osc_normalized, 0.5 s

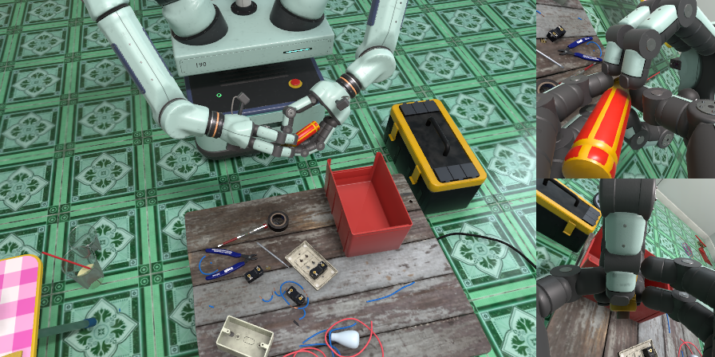R 631 -4 233, 17 92 -36, 83 6 55, 28, tips 0 -26 161, 15 22 160, -15 26 161. L 626 -10 234, 34 -83 -45, -43 -56 71, 8, tips 0 14 175, 15 -21 178, -15 -14 180. Camera 1300 -205 999, -60 13 -79, 22 98 -1

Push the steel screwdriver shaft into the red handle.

[0.174, -0.171, -0.191, -0.136, 0.168, -0.221, 0.76, 0.000, 0.019, -0.001, 0.000, -0.026, -0.002, 0.000, -0.027, 0.002, -0.132, 0.340, 0.189, 0.014, -0.001, 0.010, 1.00, 0.000, -0.047, -0.025, 0.000, 0.033, -0.018, 0.000, 0.029, -0.013]
